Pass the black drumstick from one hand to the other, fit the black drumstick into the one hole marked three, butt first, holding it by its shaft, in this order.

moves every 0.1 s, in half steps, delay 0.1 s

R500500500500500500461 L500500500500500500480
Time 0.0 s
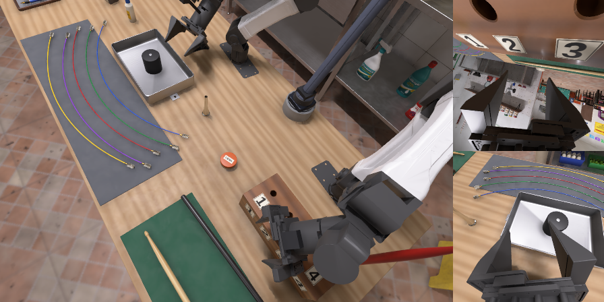C563 R469641413444559442420478555075 L527642267427568501513516402075

R497488494504494507500 L499498501500498500500
R490468485509482517500 L497496503503494500500
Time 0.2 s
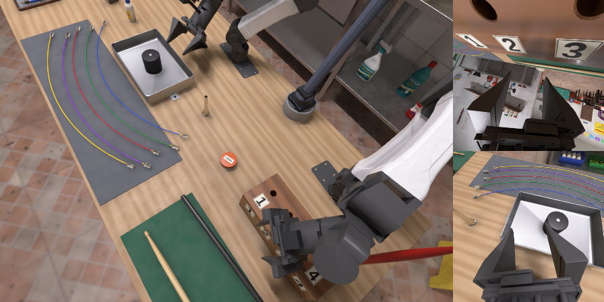C563 R469641413444559442420478555050 L527642267427568501513516402056

R486452475514472528500 L496492507504490499500
R481436468520460537500 L494490509506488500500
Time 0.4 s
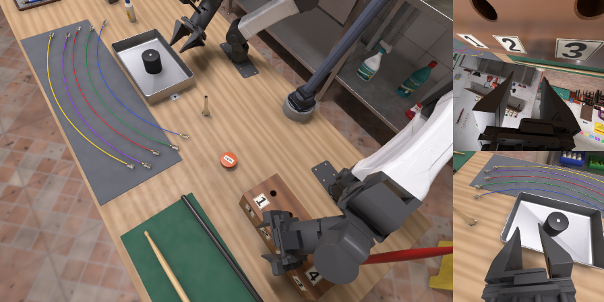C563 R469640412445559441419477553036 L527642268427568501513516402055

R481428462523454545500 L493486510506486500500
R483432458523452545500 L492480511507484501500
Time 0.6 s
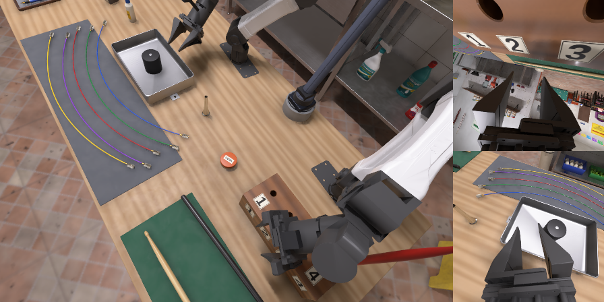C563 R468637410446558439416469545036 L527642268428569501515518403055

R488440455522450547500 L490476510506482503500
R491444452520450545500 L490472510506482503500
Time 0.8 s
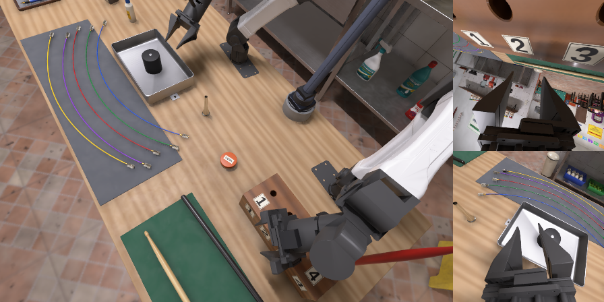C563 R467633407448557436415460534036 L526642269428569501518520404055

R493446453519450547500 L490470510507482504500
R493444451519450547500 L490470510507482504500
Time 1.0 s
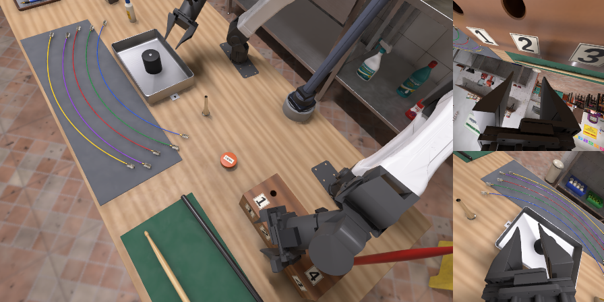C563 R466630404450556433415452523036 L526641270428569500521522405055

R493446451516450547500 L489470509507480504500
R493450451516450547500 L487468510507480504500
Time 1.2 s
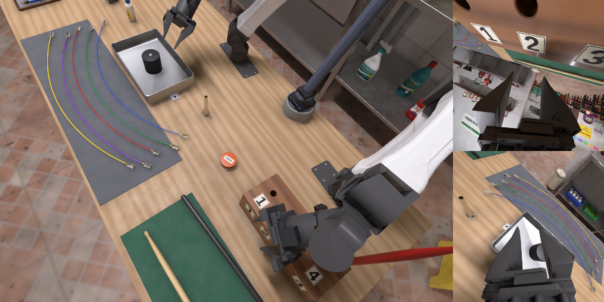C563 R466628401453555431418445512036 L526641271428569499524524406055

R493454451514450545500 L487468510507480504500
R494458449514450545500 L487466510507480504500
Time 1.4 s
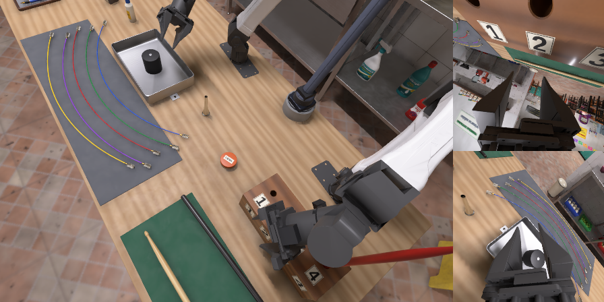C563 R466625398457554428422438501036 L525640272428569499527526407055

R494460449514450545500 L487464507507480504500
R494462446513452547500 L487462507507480504500
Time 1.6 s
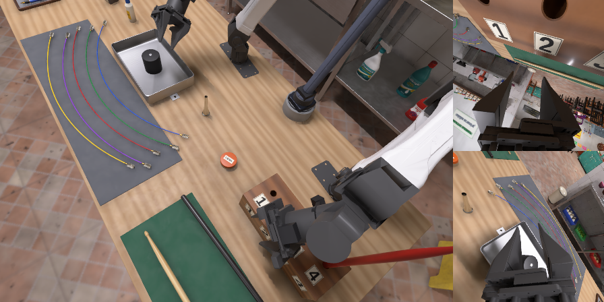C563 R465623394460553425427432490036 L525640273428570498530528409055

R493466445513452547500 L487462507509480506500
R491470443513452547500 L492462509509480506500
